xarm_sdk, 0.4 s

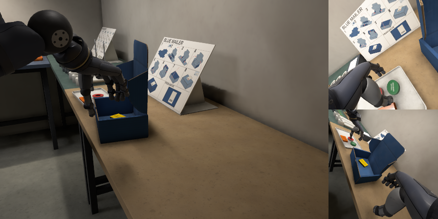R 416 -250 968, 13 12 -98, 73 66 17, 67, tips 15 6 125, 21 88 125, 4 88 125, -13 88 121, -28 90 109. L 472 245 878, 0 0 -100, -97 -24 0, 65, tips 15 -7 125, 24 -86 125, 6 -87 126, -10 -40 66, -22 -39 59. Base. Camera 343 -860 1170, 33 88 -34, 94 -35 1
right.set_servo_cartesian([415.6, -250.0, 967.5, 170.0, 0.0, 131.8])
right.set_gripper_position(597)
right.move_thumb(15.0, 5.7, 124.5)
right.move_index(21.2, 87.8, 125.0)
right.move_middle(3.9, 88.4, 125.5)
right.move_ring(-12.9, 88.2, 121.5)
right.move_little(-27.8, 90.4, 108.8)
left.set_servo_cartesian([472.4, 245.3, 877.9, -180.0, 0.1, -76.3])
left.set_gripper_position(575)
left.move_thumb(15.1, -6.6, 124.6)
left.move_index(24.1, -86.4, 125.4)
left.move_middle(6.5, -86.7, 125.7)
left.move_ring(-10.0, -40.4, 65.8)
left.move_little(-21.6, -38.9, 59.5)
base.move(0.0, 0.0, 0.0)

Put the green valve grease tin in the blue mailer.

right.set_servo_cartesian([415.4, -250.4, 967.6, 170.0, 0.0, 131.8])
right.set_gripper_position(599)
right.move_index(21.2, 87.9, 124.9)
right.move_middle(4.1, 88.4, 125.4)
right.move_ring(-12.9, 88.4, 121.5)
left.set_servo_cartesian([472.3, 244.3, 827.4, -180.0, 0.1, -76.4])
left.set_gripper_position(577)
left.move_thumb(15.1, -6.5, 124.6)
left.move_index(24.1, -86.5, 125.4)
left.move_middle(6.5, -86.9, 125.7)
left.move_ring(-10.1, -40.5, 65.4)
left.move_little(-21.3, -38.8, 59.5)
